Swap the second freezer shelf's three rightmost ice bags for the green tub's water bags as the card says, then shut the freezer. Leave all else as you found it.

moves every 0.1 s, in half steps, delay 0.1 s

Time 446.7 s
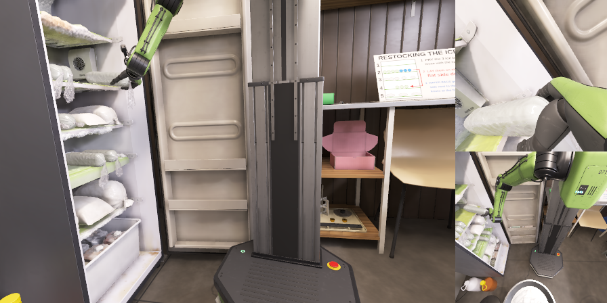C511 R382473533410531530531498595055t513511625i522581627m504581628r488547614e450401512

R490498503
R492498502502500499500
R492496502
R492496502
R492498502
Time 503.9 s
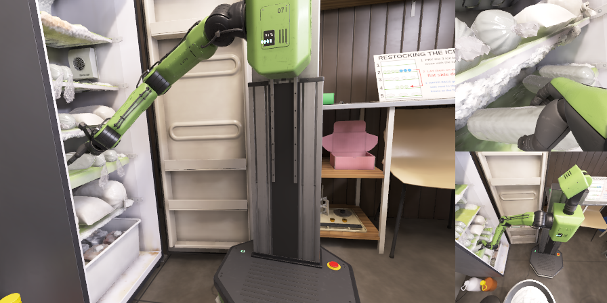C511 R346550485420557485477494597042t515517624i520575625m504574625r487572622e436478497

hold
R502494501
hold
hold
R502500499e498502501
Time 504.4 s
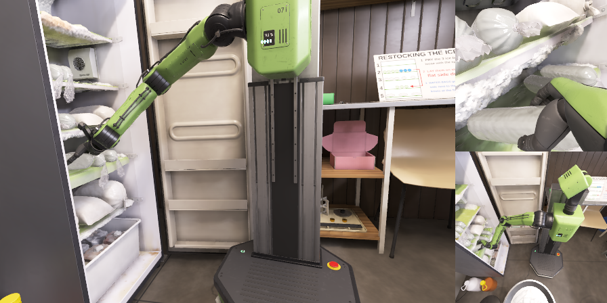C511 R346550485420558484476494597042t515517624i520575625m504574625r487572622e436477498

R502508499e498512501
R502518499e500520500
R501514498
hold
R502496499
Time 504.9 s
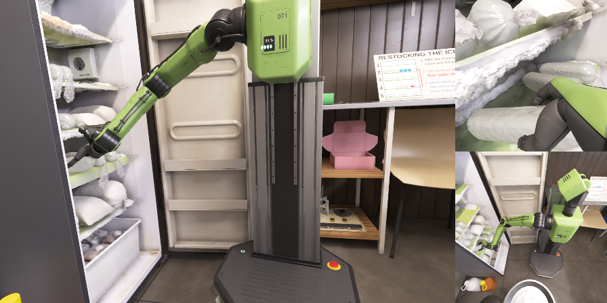C511 R346553485420557484476494597042t515517624i520575625m504574625r487572622e436481498

hold
hold
hold
hold
R502500499e498504501
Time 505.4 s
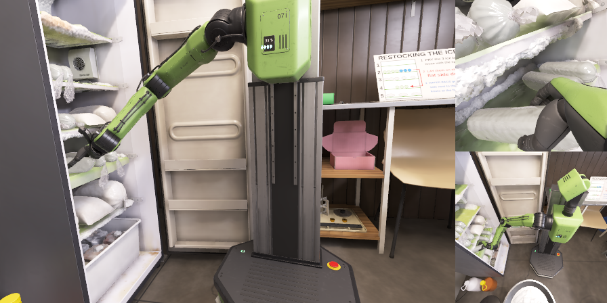C511 R346553485420558484476494597042t515517624i520575625m504574625r487572622e436481498

R502504499
R502504499
hold
hold
hold
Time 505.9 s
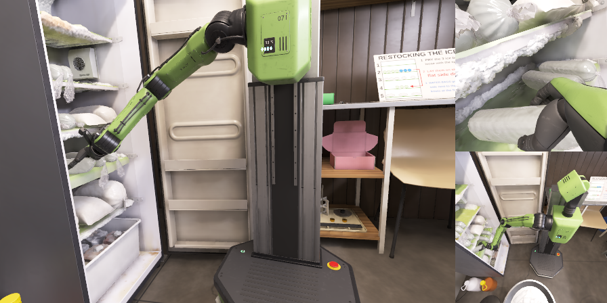C511 R346554485420557484476494597042t515517624i520575625m504574625r487572622e436482498

R500500500t504531492i500482496m500491498r500496499
Rt501512498i500493499m500497499r500499500
R500498500500500500500t500499500i500501500m500501500r500501500
Rt501499500i499503500m500503500r500502500
Rt501498500i500504500m500504500r500504500
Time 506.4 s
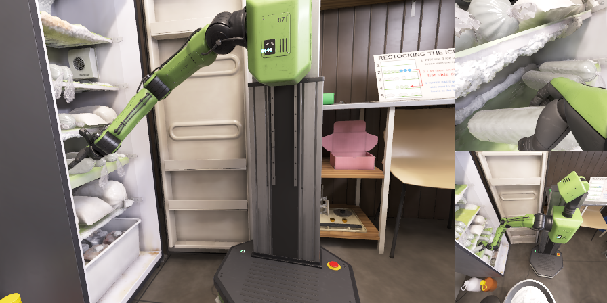C511 R346554485419557484476493597046t514514625i521576625m504575625r487573622e435482498

Rt501498500i500505500m500505500r500505500
Rt501493499i500508500m500507500r500510500
Rt501494499i500505500m500505500r500508500
Rt500498500
hold
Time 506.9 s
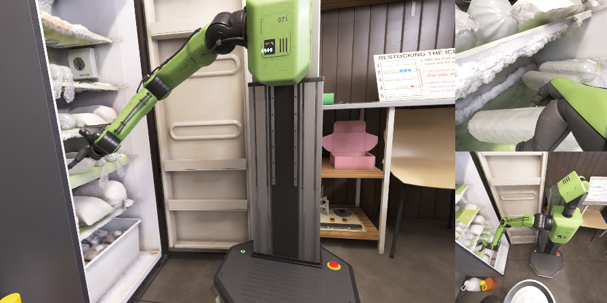C511 R346554485419557484476493597059t515509624i521583625m504583625r487583622e435482498

Rt500503501
Rt500502500
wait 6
R515494502500500500500
R526490503501500504500
R533486505502500506500
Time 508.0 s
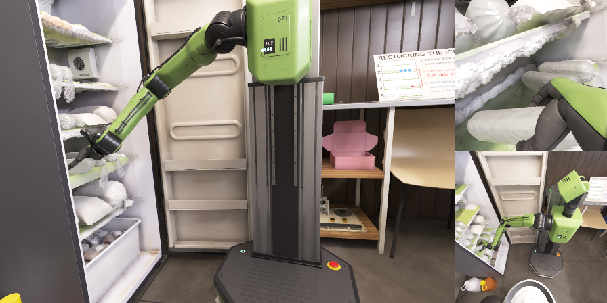C511 R348553485419556484476493597057t515511624i521583625m504583625r487583622e435480499

R535490504502500506500
R537490506502500506500
R540492507502500506500
R548494509
R555498509
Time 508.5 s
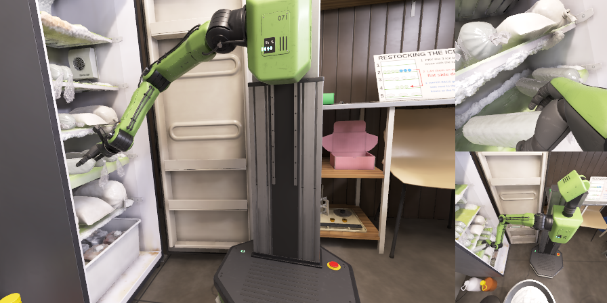C511 R359551487417553485477491597057t515511624i521583625m504583625r487583622e434473502

R558502512
R558504514
R556508515498500499500
R550510515499500496500
R532508509499500496500
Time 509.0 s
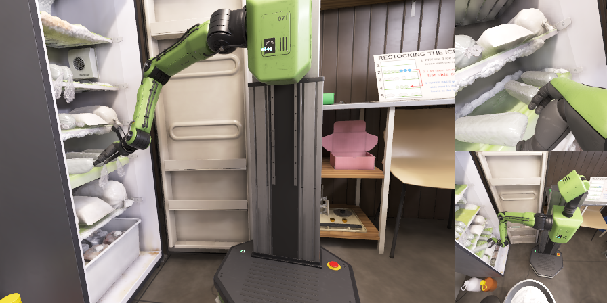C511 R373552491417554484476492597057t515511624i521583625m504583625r487583622e434468504

hold
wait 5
R500500500
hold
hold
Rt500504500i500496500m500496500r500496500
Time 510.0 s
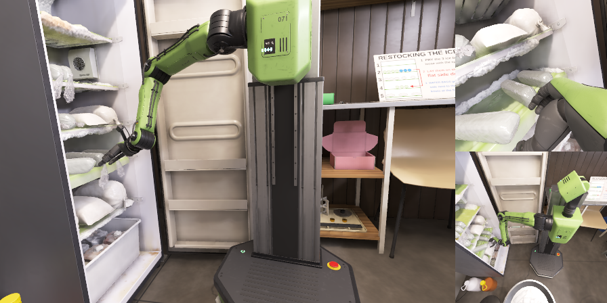C511 R375553491418555484476492597057t515511624i521583625m504583625r487583622e434467504

Rt500512500i500488500m500488500r500488500
Rt500512500m500488500r500488500
Rt500511500i500488500m500488500r500488500
Rt500510500i500488500m500488500r500488500
Rt500509500i500494500m500495500r500495500
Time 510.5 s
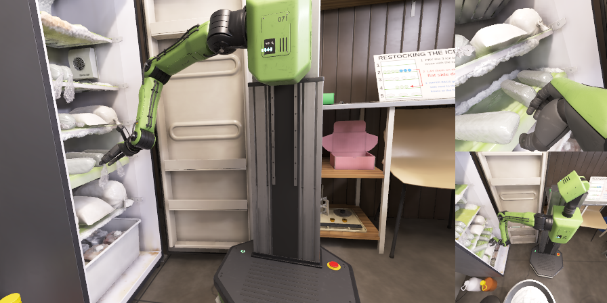C511 R375553491418555484476492597027t515525624i521568626m504567625r487568622e434467504

Rt500503500i500494500m500494500r500495500
Rt500504500
Rt500502499i500497499m500498499
Rt501510498i500494498m500497499
Rt500501500i501500500m501500500r500499500
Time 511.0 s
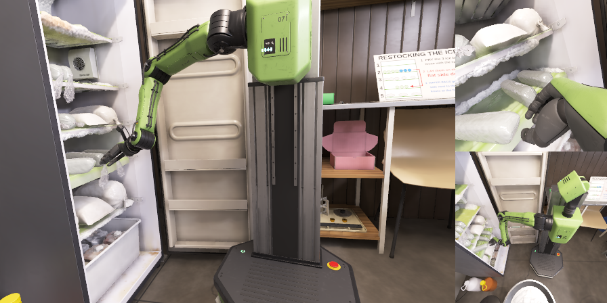C511 R375553491418555484476492597013t516532624i520560625m504561625r487563622e434467504

Rm500500501
hold
Ri500501500
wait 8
R491502498
R480504497
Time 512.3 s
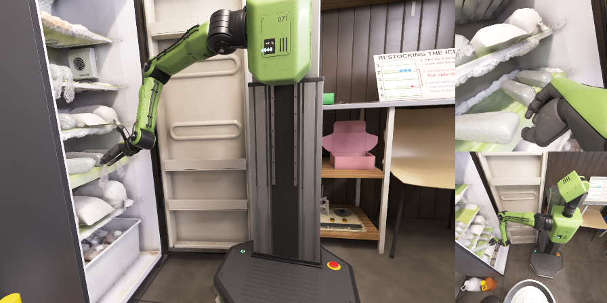C511 R374553491418555484476492597015t515532624i521561625m504562626r487562622e434468504

R476504497499500498500
R478504496
R480502497
R484500496
R482500495
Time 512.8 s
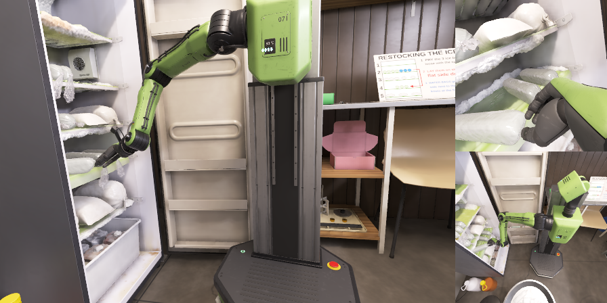C511 R370553491418555485477493597014t515532624i521560624m504562626r487562622e435470504

R479502492
R474502489i500504502
R471502488i501506503
R471504486499498498500
R473504485t501501500i502509504
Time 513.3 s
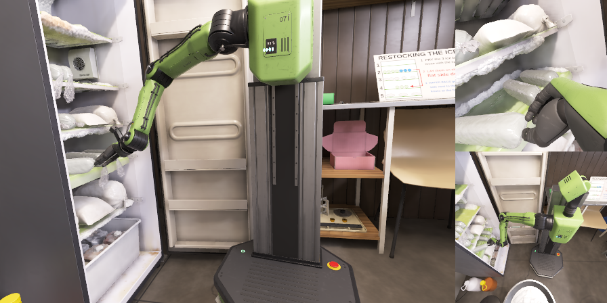C511 R369553492417554486478492597012t513531624i520556623m504562626r487562622e435471505

Rt502501500i502510504
R473506485i502511504
R475506486t503496501i502516504m500504500r500504500
R493504492t503486501i502527503m500513500r500513500
R515502500t503475499i502535501m500514499r500519500
